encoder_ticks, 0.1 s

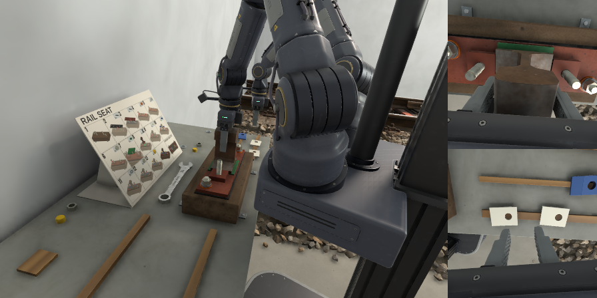R joints 27 39 2 102 -34 35 -27, 431 -376 147, 0 1 -100, 48 -88 -1, 33. L joints -51 55 -21 109 2 29 55, 364 -23 172, 0 0 -100, 35 -94 0, 72. Torso joints 582. Base. Camera -42 660 514, 47 -78 -42, -84 -54 8
2357,2491,2067,3208,1662,2444,1739,33,1465,2677,1807,3294,2075,2383,2673,72,582,0,0,2048

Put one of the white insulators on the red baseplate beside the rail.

2361,2484,2072,3210,1659,2447,1725,33,1461,2669,1804,3294,2075,2392,2674,72,582,0,0,2048
